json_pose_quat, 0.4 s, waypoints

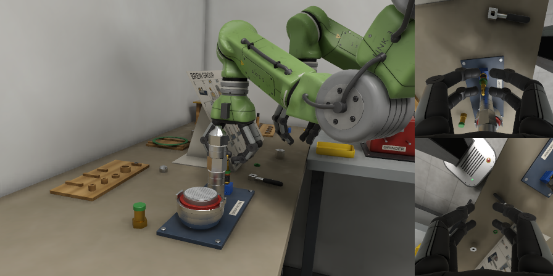R 261 -67 120, 0 0 -100, 71 71 0, 31, tips 18 -23 146, 18 24 147, -18 24 147, -18 -24 147. L 350 90 76, 0 0 -100, -99 -15 0, 13, tips 18 16 131, 18 -13 130, -18 -17 130, -18 17 130. Base. Camera -9 682 287, 57 -79 -22, -81 -59 3
{"right": {"position": [0.261, -0.067, 0.120], "rotation": [0.000, 0.383, 0.924, 0.001], "gripper": 0.031, "thumb": [0.018, -0.023, 0.146], "index": [0.018, 0.024, 0.147], "middle": [-0.018, 0.024, 0.147], "ring": [-0.018, -0.024, 0.147]}, "left": {"position": [0.350, 0.090, 0.076], "rotation": [0.001, -0.757, 0.653, 0.000], "gripper": 0.013, "thumb": [0.018, 0.016, 0.131], "index": [0.018, -0.013, 0.130], "middle": [-0.018, -0.017, 0.130], "ring": [-0.018, 0.017, 0.130]}, "base": [0.000, 0.000, 0.000]}

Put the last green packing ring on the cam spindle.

{"right": {"thumb": [0.018, -0.024, 0.146], "middle": [-0.018, 0.023, 0.147]}, "left": {"gripper": 0.026, "thumb": [0.019, 0.021, 0.130], "index": [0.018, -0.021, 0.130], "middle": [-0.018, -0.021, 0.131], "ring": [-0.018, 0.021, 0.131]}}
